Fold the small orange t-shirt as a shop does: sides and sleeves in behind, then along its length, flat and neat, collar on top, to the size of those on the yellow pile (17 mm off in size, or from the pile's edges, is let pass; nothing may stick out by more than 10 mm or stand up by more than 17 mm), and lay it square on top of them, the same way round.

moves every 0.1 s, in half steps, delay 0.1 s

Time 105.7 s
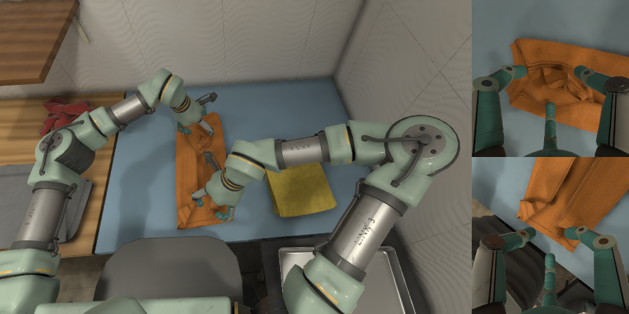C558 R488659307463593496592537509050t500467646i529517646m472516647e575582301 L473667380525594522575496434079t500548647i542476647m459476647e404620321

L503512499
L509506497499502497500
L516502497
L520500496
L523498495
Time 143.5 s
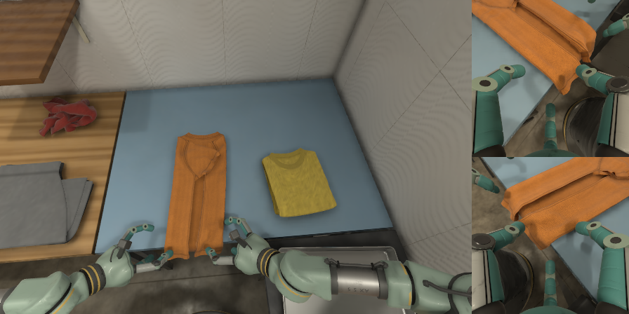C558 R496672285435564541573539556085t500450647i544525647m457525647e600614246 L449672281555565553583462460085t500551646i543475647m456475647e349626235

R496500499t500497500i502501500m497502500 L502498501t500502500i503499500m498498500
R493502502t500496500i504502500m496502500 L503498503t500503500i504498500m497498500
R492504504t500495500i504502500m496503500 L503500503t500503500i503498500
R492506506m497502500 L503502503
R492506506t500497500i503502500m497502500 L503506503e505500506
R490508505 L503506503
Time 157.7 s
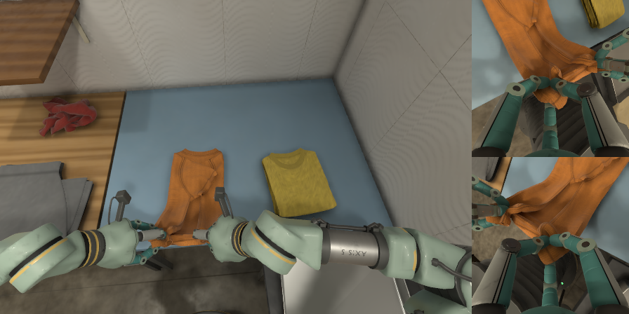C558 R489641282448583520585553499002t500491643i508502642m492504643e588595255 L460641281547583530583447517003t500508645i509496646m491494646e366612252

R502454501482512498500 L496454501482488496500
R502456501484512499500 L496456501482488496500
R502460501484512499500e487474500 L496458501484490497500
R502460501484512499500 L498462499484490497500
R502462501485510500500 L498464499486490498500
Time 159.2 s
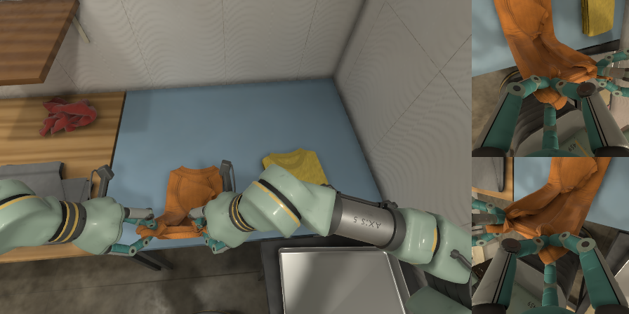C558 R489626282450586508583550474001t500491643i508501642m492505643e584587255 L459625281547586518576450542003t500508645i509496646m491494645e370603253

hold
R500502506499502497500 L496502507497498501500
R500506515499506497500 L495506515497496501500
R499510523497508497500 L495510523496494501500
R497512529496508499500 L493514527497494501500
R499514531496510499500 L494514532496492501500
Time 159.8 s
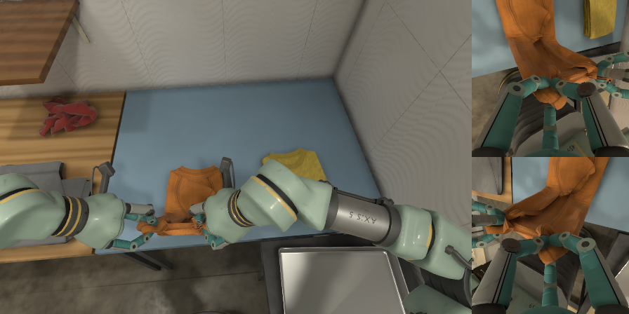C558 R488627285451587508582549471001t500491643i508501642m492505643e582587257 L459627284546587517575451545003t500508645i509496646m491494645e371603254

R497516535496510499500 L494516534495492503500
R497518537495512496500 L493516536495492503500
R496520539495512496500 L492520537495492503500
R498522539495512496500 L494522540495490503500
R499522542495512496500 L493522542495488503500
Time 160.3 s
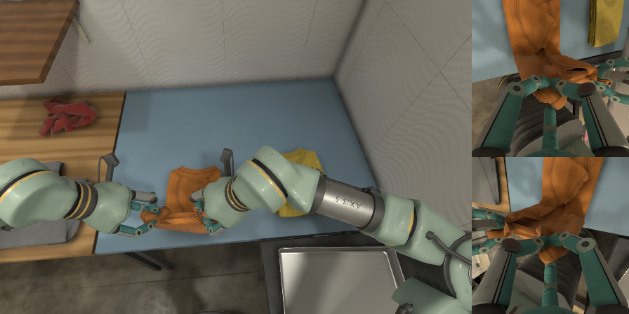C558 R487630293453588508580547463001t500491643i508501642m492505643e579589260 L458630292545588516573454551003t500508645i509496646m491494645e372605255

R499524542495514496500 L495524542493488502500
R501526544495514496500 L495526542493488502500
R501528544494516498500 L496528545493488502500
R500530546492514498500 L496530545495488503500
R500532546492516498500 L496532547493488502500
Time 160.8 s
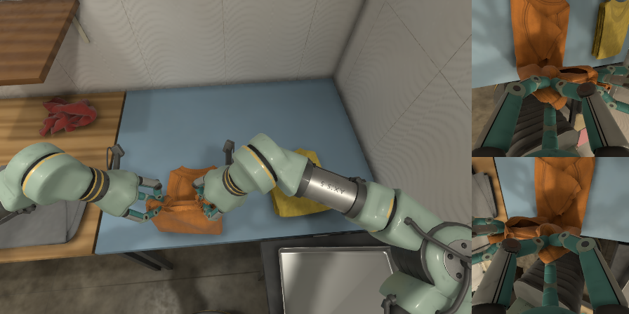C558 R487636302455589508577544453001t500491643i508501642m492505643e575591263 L457636301543589515569458559003t500508645i509497646m491493645e376606258

R500534546493516496500 L496532545493488502500
R501536544493516496500 L496534547493488502500
R501536544493516496500 L496534545493488502500
R501536544493516496500 L496536545493488502500
R501538544493516496500 L495538542493488502500
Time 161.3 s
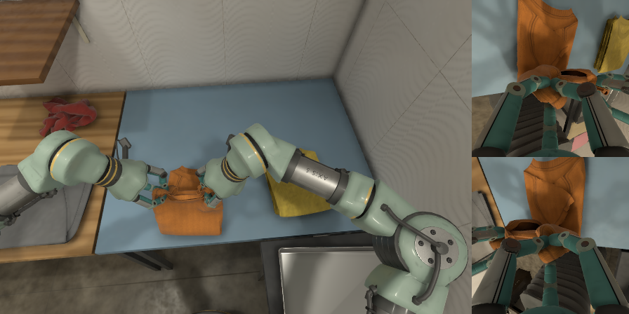C558 R486642311457590507572539442001t500492643i508500642m492505643e570594267 L457642310541590513564462567003t500508645i509497646m491493645e380609260

R501540542493516496500m528483476 L496540541493488502500
R501540542495516496500 L496540541493488502500
R502542540495514496500i472490477 L496540541495488503500
R501542538495514496500 L496540539495488503500
R501542536492514498500 L497542537494488505500
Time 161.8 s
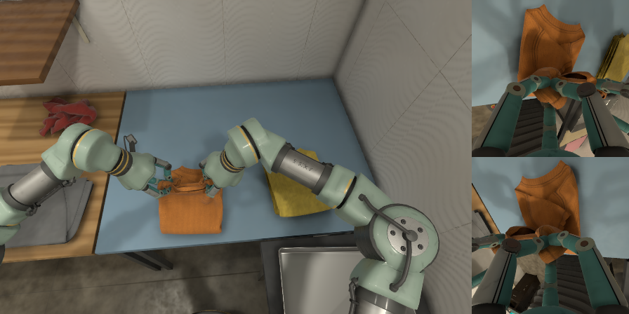C558 R486651320460591507566534434001t500492643i508499642m492505643e565598271 L457651319539591511558466574003t500508645i509497646m491493645e385612263

R502542534492516498500 L495542534493488502500
R502540534495514496500 L496540532493488502500
R501540530495514496500 L495540530493488502500
R502538528495512496500 L495538528495490503500
R500538525495512496500 L496538526495490503500
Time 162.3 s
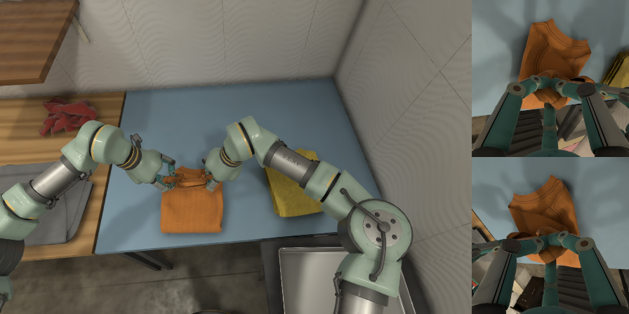C558 R486659327462592506560530426001t500492642i508498642m493506643e560602274 L457659325537592509552471580003t500508645i508497646m491493645e391616265

R501538523495512496500 L497536524495490503500
R501536523495512496500 L497536524495490503500i466518469
R502534521497512497500 L495534522497492503500
R503532518497510497500 L496532518497492503500
R503528516497508497500 L495528515497494503500
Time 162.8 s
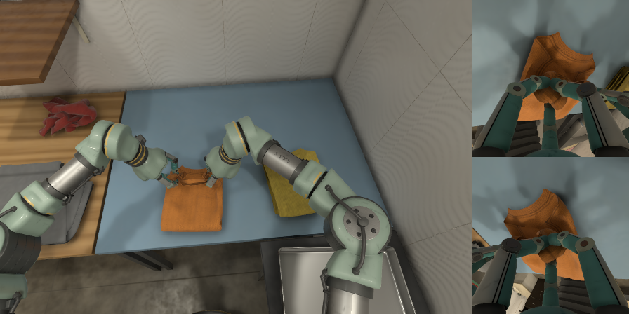C558 R486666332463593505554526420001t500492642i508498642m493506643e555606276 L457666330536593508548474584003t500508645i508497646m491493645e396618267

R502524513497508497500 L496524513497494503500
R501518509 L495516509
L495510503
hold
hold
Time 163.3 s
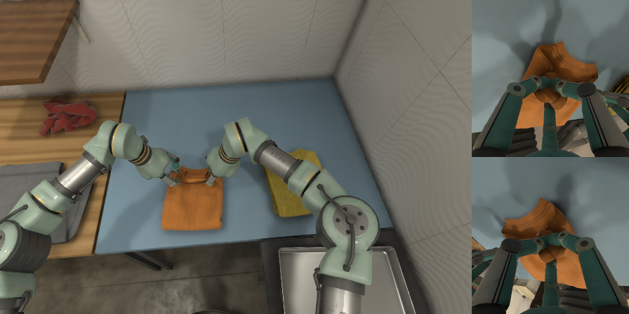C558 R486669334464593504552524418001t500492642i508498642m493506643e553608277 L457669332535593507546476586003t500508645i508497646m491493645e399620268

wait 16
L496500499
hold
hold
hold
hold
hold
hold
R502488492 L496488492500500500500
R503474484500500500500 L496474486
R503462478 L497460478
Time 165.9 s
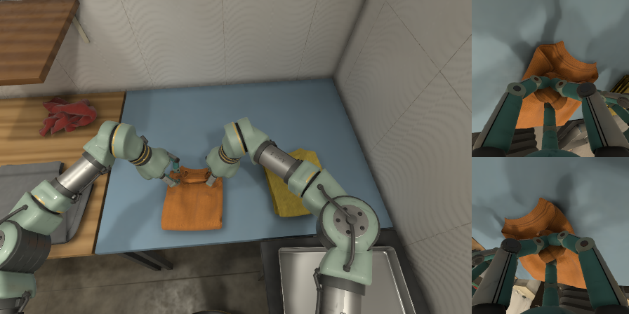C558 R485668333464593505552524418001t500492642i508498642m493506643e553607277 L457668332535593507545477586003t500508645i508497646m491493645e398619268

R505456472498500499500 L496456473499500502500
R505456470 L495456469
R504456468 L496458467497500501500
R504462468498498499500 L496460465
R505466466 L496464465498502499500
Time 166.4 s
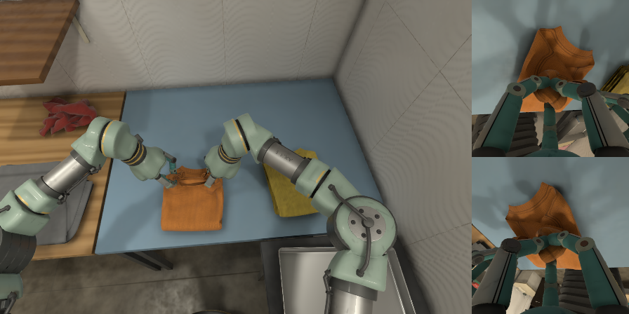C558 R486659327464593503552523418001t500492642i508498642m493506643e557602275 L457659326535593506545477586003t500508645i508497646m491493645e394614266

R505472466496498499500e509476490 L496472465496502501500
R504478468e506480494 L498478468
R503486471496500499500 L496486472
R504494474496500499500 L496492473497500501500
R504502480 L496502480
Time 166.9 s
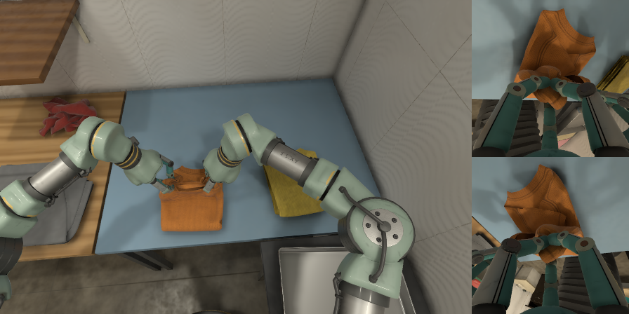C558 R486655321464593501552521417001t500492642i508498642m493506643e560598273 L457655320535593503546479586003t500508645i508497646m491493646e391612265

R505508485496500499500 L497508484496500501500
R504516493 L497516491
R503524499 L495522496496502499500
R502530507498500499500 L494530505
R502534513 L494534513497502501500
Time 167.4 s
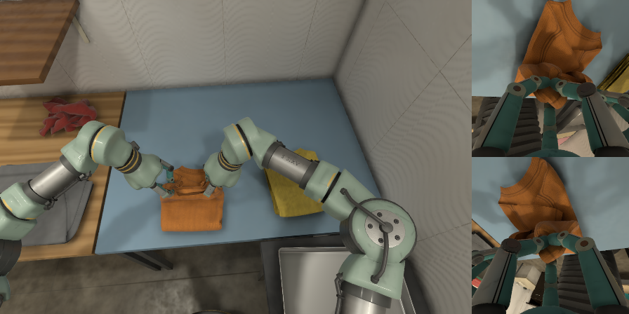C558 R486658320464593499552519417001t500492642i508498642m493506643e560600273 L457658318536593501546481587003t500508645i508497646m491493646e390614265

R502538521496498499500 L494538519497500501500
R504540527 L495538523
R503540530 L495540528497500501500
R502540534499500497500 L494538532
R501536536 L495536534
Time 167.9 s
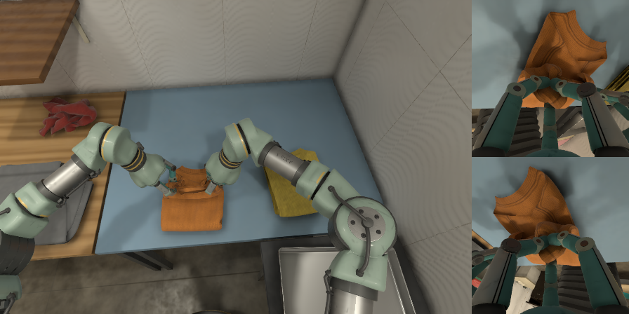C558 R486665325464593496553517417001t500492642i508498642m493506643e556605276 L456665323536593498547483587003t500508645i508497646m491493646e395618267

R502534534 L494534532
R503524522 L495524522
hold
hold
hold
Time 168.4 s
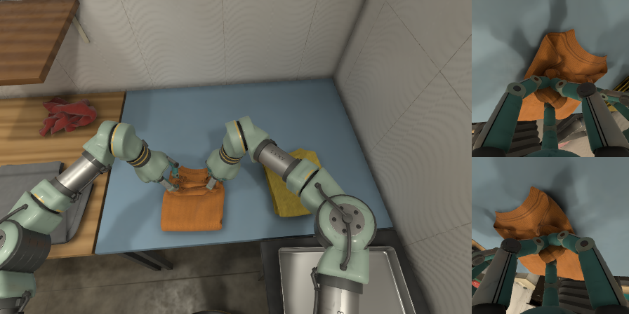C558 R486670330464593495553516417001t500492642i508498642m493506643e552608277 L456670328536593498547484587003t500508645i508497646m491493646e399619268

R504500499 L496500499
R503502503 L494502505
R503502509 L495502509
R503502511 L496500513
R505500512i473489478m527483476 L496500513i467518469m531520471
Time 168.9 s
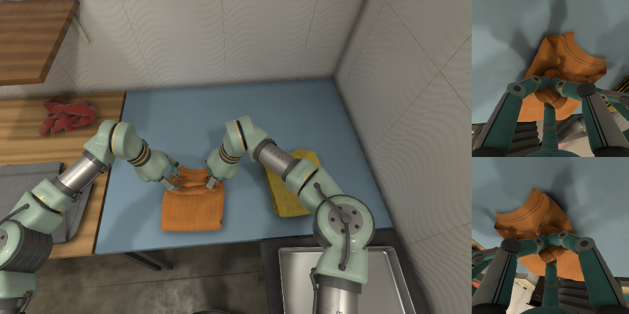C558 R486670331464593496553517417001t500492642i508498642m493506643e550608278 L456670329536593498547484587003t500508645i508496646m491493646e401619268

R505500510t500512492i482493486m519488485 L494500511t500484488i476513480m522515481
R506502508t500495500i500504499m500498498 L493500508t500503498i497501495m503503495
R505502506t500483504i513514504m486507503 L494500506t500517502i513491501m488494501
R505502506t500481504i516517505m483509503 L493500508t500519502i516488502m485492502
R504502508t500483504i517517505m483509504 L494502506500500500500t500519502i517487502m484491502
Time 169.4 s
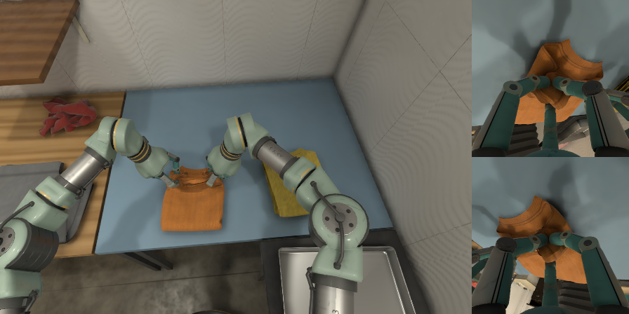C558 R486670333464593496553517417024t500478646i517508645m483510645e549609278 L455670332536593498547484587024t500521646i516491646m483490646e403619269

R503502509t500494501i508507502m492504502 L496502507t500507500i508494501m492496501
R503502509500500500500i502501500m498501500 L496502507t500501500i502499500m498499500
R504500508t500502500m502499500 L496502507t500497500m501501500
R502500507t500505499i494496498m506497498 L496500505
R502500507t500508497i491494496m510495496 L494498505
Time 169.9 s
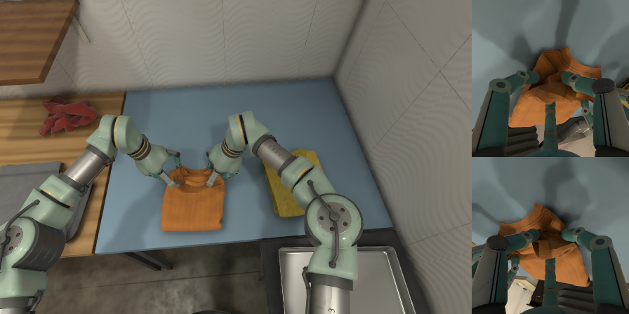C558 R487671335464593496553516417037t500473647i523514646m477513646e547609279 L455671334536593498547484587039t500527646i524486646m476486646e407618269

R502500507t500499500i500500501m499500500 L494498505m501500500
R502500507t500497501 L496500505
R503500505m495503502 L496500505
R503500505 L497500503
L497498501
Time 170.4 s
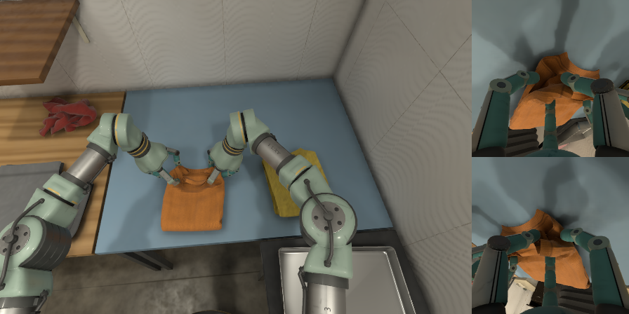C558 R488671338464593496553516417037t500473647i523513647m477513646e545610279 L454671336536593498547484587038t500527646i524486646m477486646e410618270

R500498500 L498498499
hold
hold
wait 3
L499498491
R499496496 L499498489
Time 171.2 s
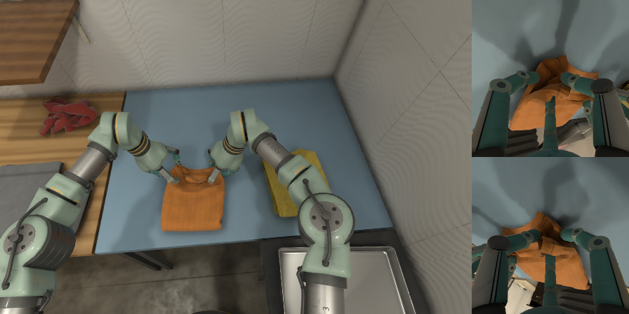C558 R488672338464593496553516417037t500473647i523513647m477513646e544610279 L454671337536593498547484587038t500527646i524486646m477486646e411618270

hold
hold
hold
hold
R500496500503500499500 L498496499504500501500
R498496506507498498500 L499496504508502502500
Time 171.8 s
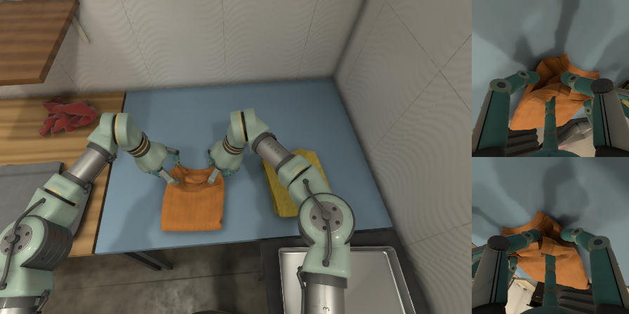C558 R488671338464593496553517417037t500473647i523513647m477513646e545610279 L454671336536593498547484587038t500527646i524486646m477486646e410618270

R497496510511498497500 L501496509511502504500
R496498513514498496500 L503496511513502504500
R495498515516498497500 L501498515515502505500
R496498518516498495500 L501498517517502505500
R496496520518498495500 L500498519517502505500
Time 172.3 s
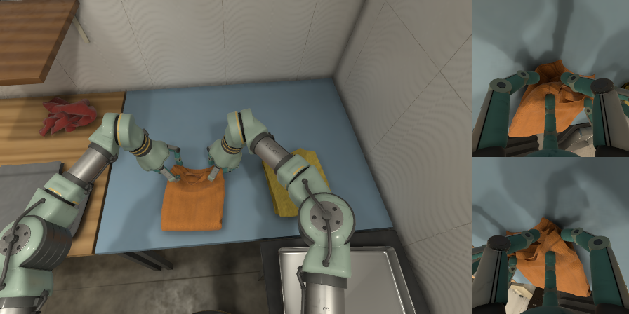C558 R487671342466594504555523419037t500473647i523513647m477513646e544610279 L454671340533594507549477584038t500527646i524486646m477486646e409618270

R496496520521498494500 L500496519519502506500
R497496522521500494500 L500496521521502507500
R497496522521498494500 L500494521521502507500
R497494522523498495500 L500494521521502507500
R497494524523498495500 L499494523521502507500
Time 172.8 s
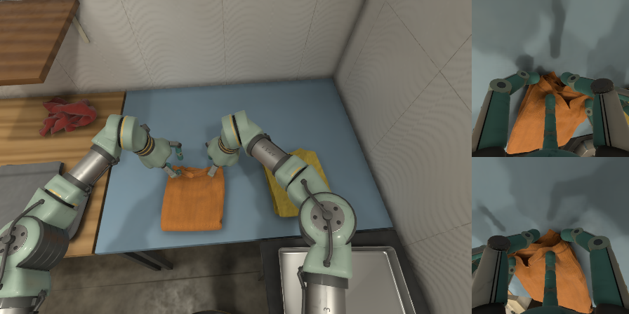C558 R487671347470594517557532424037t500473647i523513647m477513646e545609279 L454671346529594519551468580038t500527646i524486646m477486646e408618270

R498492525523498495500 L501494523523502507500
R500490525523498495500 L498492525523502507500
R499486523523498495500 L499488523523502507500
R500484521523498495500 L497486522521502507500
R500482519521498494500 L496482518521502507500
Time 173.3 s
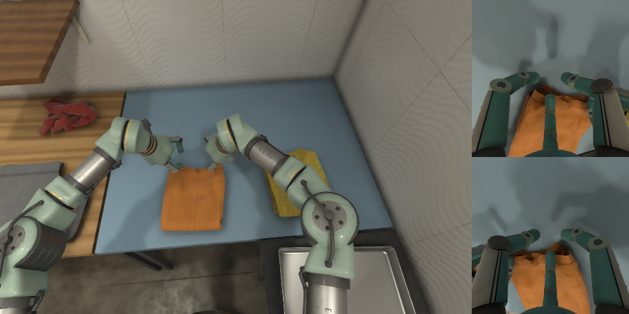C558 R487669353473591531559541431037t500473647i523513647m477513646e546608279 L454670352524591533554459573038t500527646i524486646m477486646e406618269

R502482513518498495500 L496480513519502506500
R503480511514498496500 L495478509513502504500
R502478507 L496476507
R502476507 L496476505
R503474505 L496476505
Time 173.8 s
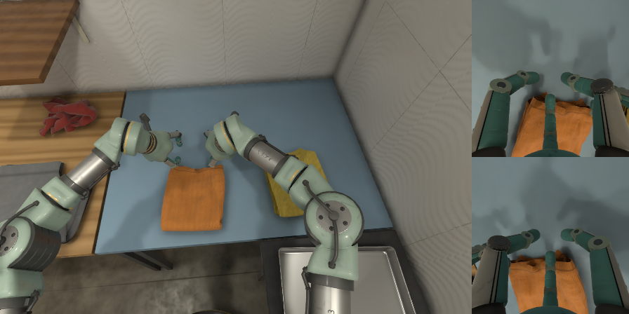C558 R487666356475589539561546435037t500473647i523513647m477513646e546606278 L453666355522589540556455569038t500527646i524486646m477486646e405617269

R501476503 L497476501
R502478501 L497476501
R501484498
L499490497
hold
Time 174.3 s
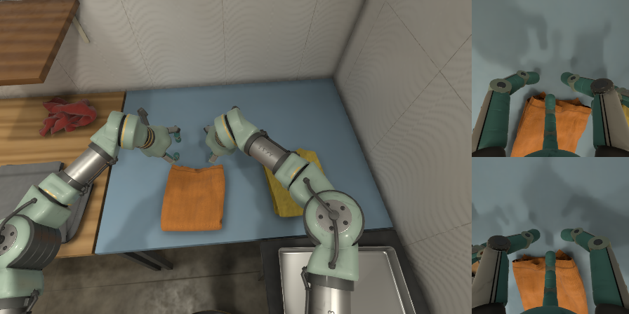C558 R487662357475589539561546435037t500473647i523513647m477513646e546604278 L453662356522589540556455569038t500527646i524486646m477486646e406615269

hold
hold
hold
L499496497
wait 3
R496494486497508501500t500496500i504502500m496502501 L490494493502504501500t500505500i504498500m496498500
R493492477496514501500t500487500i511506500m489506501 L480490485501506503500t500514500i511494500m489494500
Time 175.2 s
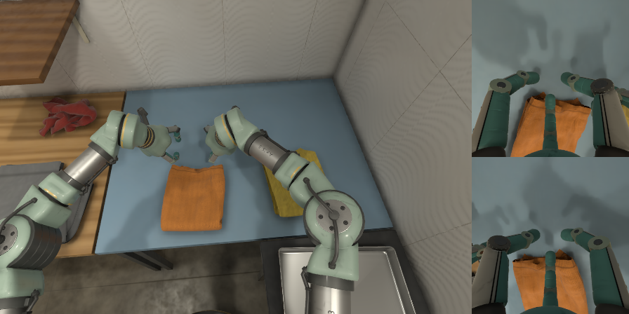C558 R487662357475589539561546435039t500473647i524514647m476514646e546604278 L453662356522589540557455569039t500528646i524486646m476486646e406615269

R488488465491522501500t500480500i518510500m482510500 L471486480503510503500t500521500i518490500m482490500
R484486459489524501500t500475500i522513500m478513500 L466484475503512503500t500524500i521488500m479488500
R482486457487528500500t500476500i522513500m478513500 L464484474503516505500t500516500
R481486454487532500500 L463484471501516504500
R482488452485534500500i508505499 L462484469501518504500e457502489
